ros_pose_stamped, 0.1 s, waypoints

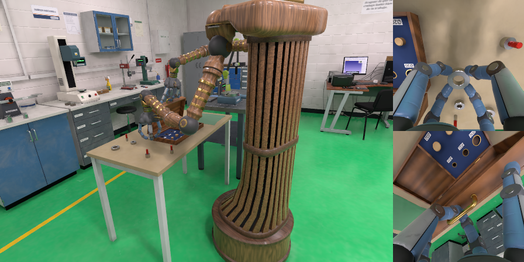R 652 233 271, 21 8 -97, 90 38 23, 0, tips 0 -3 176, 125 0 173, -1 6 177, -116 0 177. L 491 512 84, 0 0 -100, -93 38 0, 44, tips 0 32 178, 32 0 178, 0 -32 178, -32 0 178. Base. Camera -815 1125 641, 74 -57 -35, -62 -78 -4
right_pose: {position: {x: 0.6523, y: 0.2333, z: 0.2706}, orientation: {x: 0.548, y: 0.829, z: 0.093, w: 0.065}}
right_gripper: {position: 0.0000}
right_thumb: {thumb_x: 0.0000, thumb_y: -0.0034, thumb_z: 0.1758}
right_index: {index_x: 0.1254, index_y: 0.0000, index_z: 0.1734}
right_middle: {middle_x: -0.0008, middle_y: 0.0058, middle_z: 0.1767}
right_ring: {ring_x: -0.1156, ring_y: 0.0000, ring_z: 0.1766}
left_pose: {position: {x: 0.4906, y: 0.5122, z: 0.0843}, orientation: {x: 0.558, y: -0.830, z: -0.001, w: 0.002}}
left_gripper: {position: 0.0442}
left_thumb: {thumb_x: 0.0000, thumb_y: 0.0320, thumb_z: 0.1781}
left_index: {index_x: 0.0316, index_y: -0.0002, index_z: 0.1781}
left_middle: {middle_x: -0.0001, middle_y: -0.0318, middle_z: 0.1782}
left_ring: {ring_x: -0.0321, ring_y: -0.0001, ring_z: 0.1781}
base: {forward: 0.0000, left: 0.0000, turn_left: 0.000}

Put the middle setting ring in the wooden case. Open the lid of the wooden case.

right_pose: {position: {x: 0.7202, y: 0.2623, z: 0.2756}, orientation: {x: 0.554, y: 0.831, z: 0.044, w: 0.031}}
right_thumb: {thumb_x: 0.0000, thumb_y: 0.0019, thumb_z: 0.1720}
right_index: {index_x: 0.1294, index_y: 0.0000, index_z: 0.1704}
right_middle: {middle_x: 0.0012, middle_y: -0.0053, middle_z: 0.1697}
right_ring: {ring_x: -0.1164, ring_y: 0.0000, ring_z: 0.1761}
left_pose: {position: {x: 0.4907, y: 0.5121, z: 0.0857}, orientation: {x: 0.557, y: -0.830, z: -0.004, w: -0.001}}
left_gripper: {position: 0.0300}
left_thumb: {thumb_x: 0.0000, thumb_y: 0.0220, thumb_z: 0.1734}
left_index: {index_x: 0.0158, index_y: -0.0001, index_z: 0.1711}
left_middle: {middle_x: 0.0000, middle_y: -0.0160, middle_z: 0.1711}
left_ring: {ring_x: -0.0173, ring_y: -0.0001, ring_z: 0.1712}
base: {forward: 0.0002, left: 0.0002, turn_left: 0.000}
